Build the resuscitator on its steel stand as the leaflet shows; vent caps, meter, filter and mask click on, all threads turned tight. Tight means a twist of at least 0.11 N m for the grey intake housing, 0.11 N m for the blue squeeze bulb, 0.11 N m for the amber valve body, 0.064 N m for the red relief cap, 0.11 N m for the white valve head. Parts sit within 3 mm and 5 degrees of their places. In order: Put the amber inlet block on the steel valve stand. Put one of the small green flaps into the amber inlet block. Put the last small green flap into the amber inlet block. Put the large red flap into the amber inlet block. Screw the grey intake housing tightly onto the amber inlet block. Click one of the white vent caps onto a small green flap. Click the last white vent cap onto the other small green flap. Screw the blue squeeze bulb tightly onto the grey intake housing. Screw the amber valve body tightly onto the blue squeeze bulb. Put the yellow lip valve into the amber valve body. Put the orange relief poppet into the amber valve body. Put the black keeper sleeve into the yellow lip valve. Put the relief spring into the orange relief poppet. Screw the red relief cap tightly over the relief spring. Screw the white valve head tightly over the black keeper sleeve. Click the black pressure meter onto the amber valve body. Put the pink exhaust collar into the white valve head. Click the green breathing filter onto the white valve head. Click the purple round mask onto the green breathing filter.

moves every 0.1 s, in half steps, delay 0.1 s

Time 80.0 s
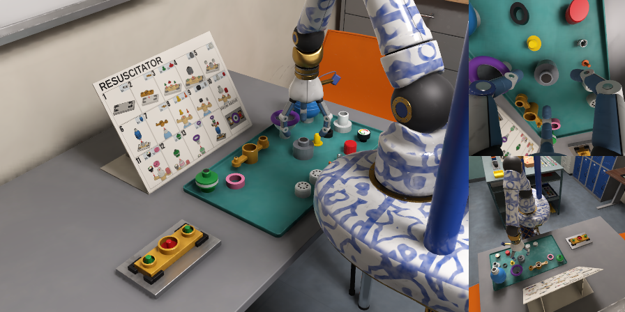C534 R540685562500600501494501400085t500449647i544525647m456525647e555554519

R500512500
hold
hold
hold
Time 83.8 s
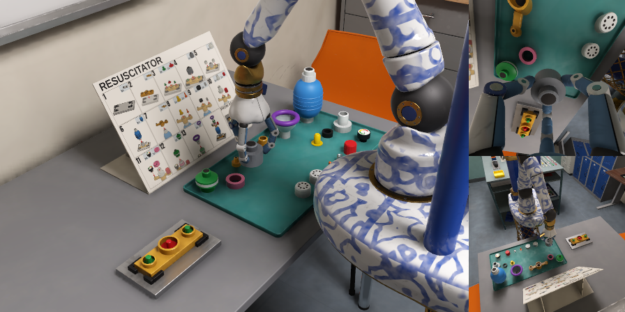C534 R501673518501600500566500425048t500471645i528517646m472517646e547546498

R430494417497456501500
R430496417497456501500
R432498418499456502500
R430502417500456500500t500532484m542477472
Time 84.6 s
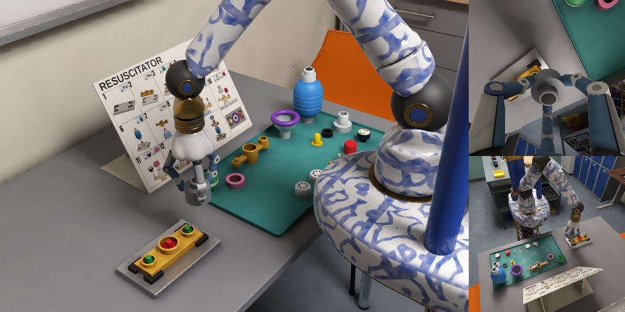C534 R471673483501600500598499480048t500471646i529517646m472517646e530553490

R441524430499472502500
R454528443499482502500
R466530458501490503500
R479530477501496503500i459477473
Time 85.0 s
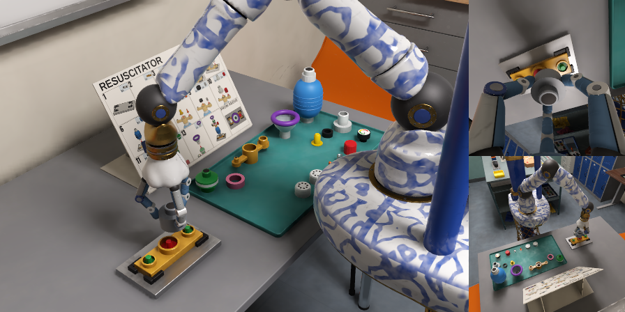C534 R460679469501600500600499499048t500471646i529517646m472517646e519562486

R491526489
R498520496
R500512500
hold
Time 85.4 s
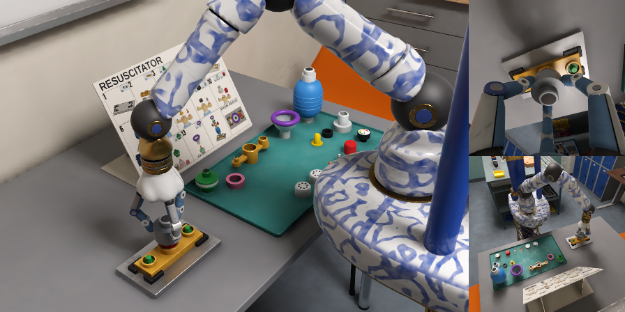C534 R458684467501600501600499500048t500471645i529517646m472517646e515566484

hold
R500500500
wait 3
R502504501
R502510501498500499500
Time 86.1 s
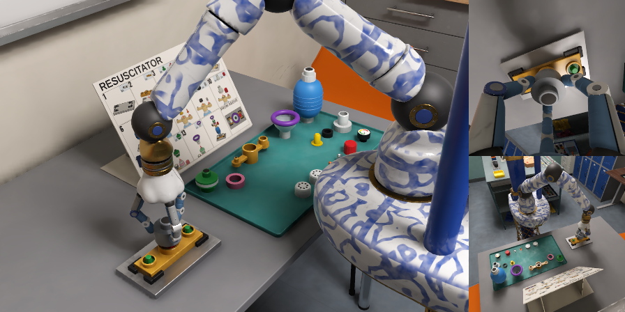C534 R458685467500600501600500500048t500471645i529517646m472517646e515566484

R500512500
R500510500
R502510501i458478472m541476471
R501510503
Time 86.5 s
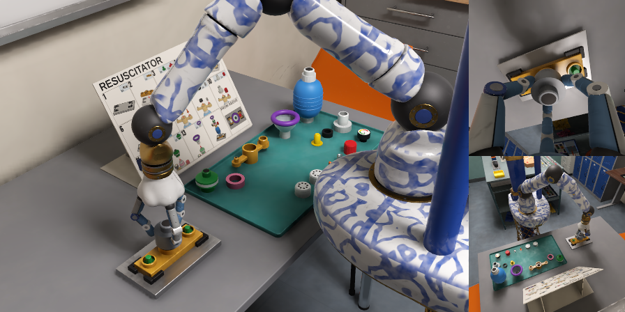C534 R458687467501600500600499500048t500471645i529517646m472517646e514568485

R497506501
R494504498
R495504497
R499502494
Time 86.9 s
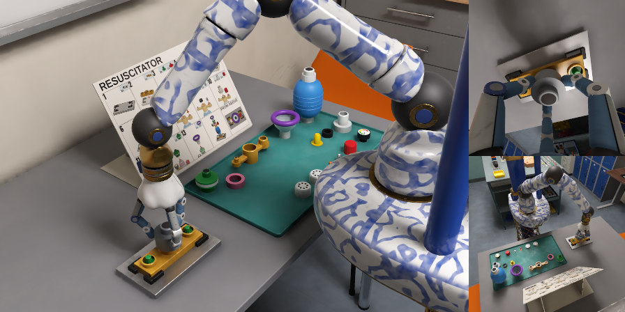C534 R457688467501600500600499500048t500471645i528518646m472517646e513569485

R503500495
R506500499
R505500503
R501500506
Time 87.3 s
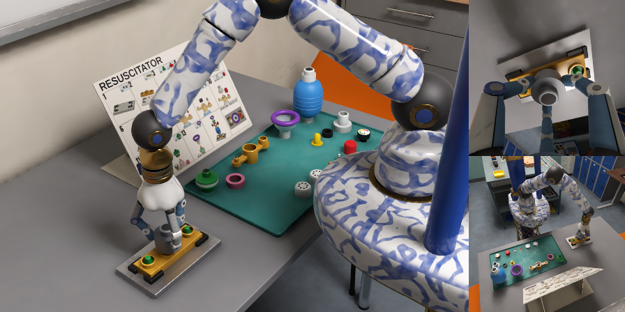C534 R458689466501600500600499500048t500471646i528518646m472517646e513569484

R498500503
R497502501
R498506499
R501510498
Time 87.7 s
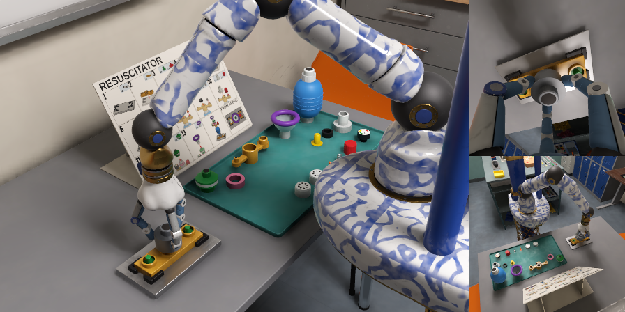C534 R458689467501600500600499500048t500471645i528518646m472517646e513569485

hold
hold
R501506498500520500500
R500506500500544500500
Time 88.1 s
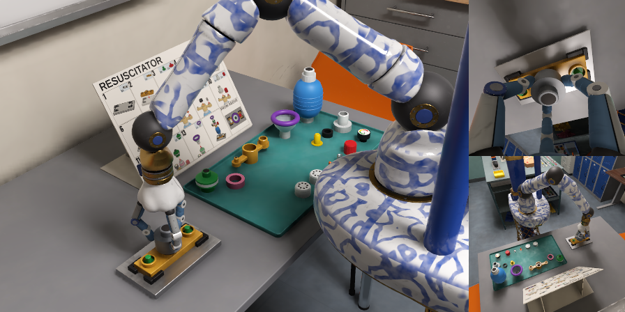C534 R457690467501600500600499500048t500471646i528518646m472517646e512570485

R500506500500574500500
R502506501498600499500e500494464
R502506501497612501500
R502506501500614500500m542478472
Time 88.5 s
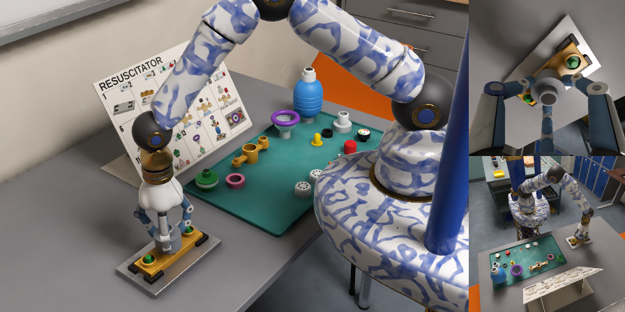C534 R457690467501600499588499452048t500470646i529517646m472517646e512569480

R502506501500614500500
R500506500500612500500
R501506498497614501500
R501506498497614501500
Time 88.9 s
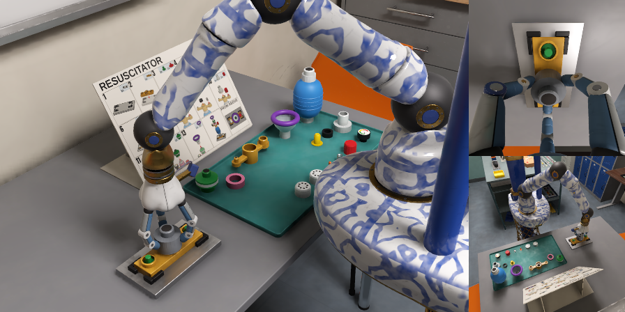C534 R458690468500600499524499403048t500471645i529517646m472518646e513567472

R502506501500614500500e501502455
R503506499500612500500
R503506499500612500500
R503506499498612499500
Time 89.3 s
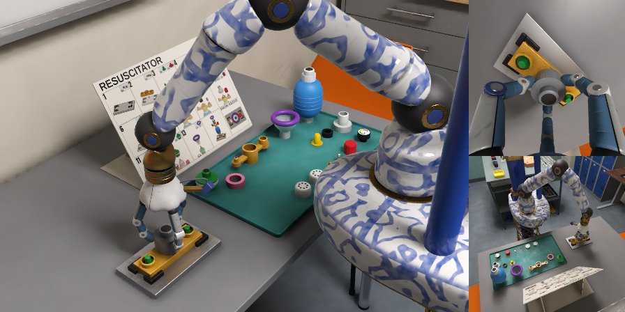C534 R458690468499600499445499416048t500471645i529517646m472518646e514567464

R503506499498614499500
R501506498499614502500e502510453
R501506498500614500500
R501506498500616500500
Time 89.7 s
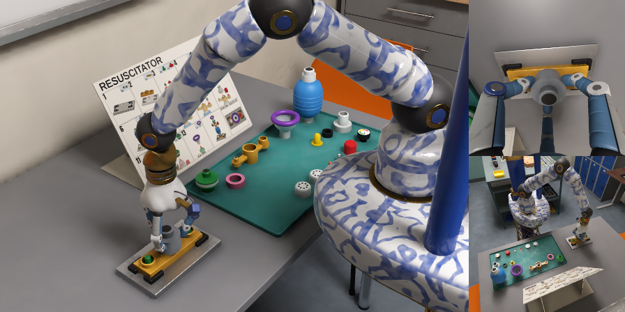C534 R458690467499600500402499482048t500471645i529517646m472518646e514568456

R501506498500614500500
R501506498500614500500t500531485m541476472
R501506498500614500500
R500506500499612502500e500522457
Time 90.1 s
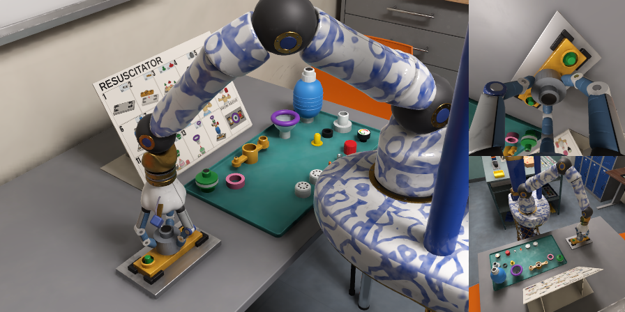C534 R458690467500600501421499561048t500471645i529517646m472518646e515571447

R500506500499612502500
R501506498500614500500
R500506500498614499500
R500506500498612499500
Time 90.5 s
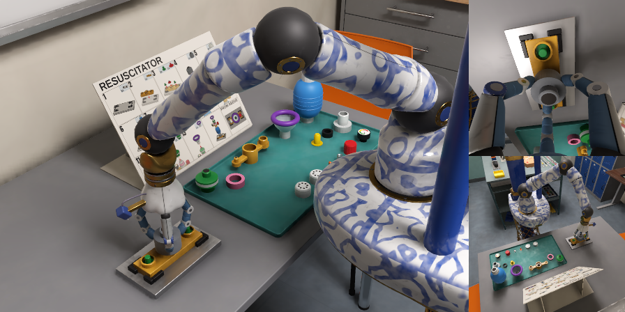C534 R458690467500600501491499600048t500471645i529517646m472517646e515575439

R502506501500614500500e502530465
R502506501500614500500
R502506501500616500500
R500506500500614500500
